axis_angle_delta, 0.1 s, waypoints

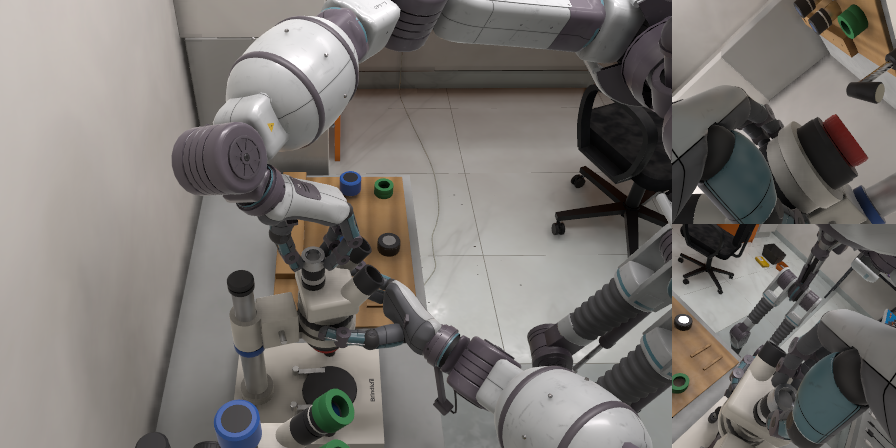R 647 219 1188, 2 -1 -100, -96 -29 -2, 25, tips 22 34 153, 34 79 154, 9 80 154. L 621 215 1066, 99 -4 10, 4 100 0, 82, tips 21 -7 153, 34 -109 155, 9 -110 154. Base. Camera 618 868 1893, 0 -71 -70, -100 1 0

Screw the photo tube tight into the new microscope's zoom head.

right position: 0.1 -0.1 0.0; rotation: 0.03 0.00 -1.00 35.8; gripper: 1.1; thumb: 0.1 1.5 -0.4; index: -0.1 -0.6 -0.2; middle: 0.0 -0.8 -0.3
left position: 0.0 -0.1 0.0; rotation: 0.77 0.19 -0.61 0.4; gripper: 6.7; thumb: 0.1 -2.7 -0.2; index: -0.1 1.3 0.0; middle: 0.0 1.3 -0.1
base: 0.0 0.0 0.0
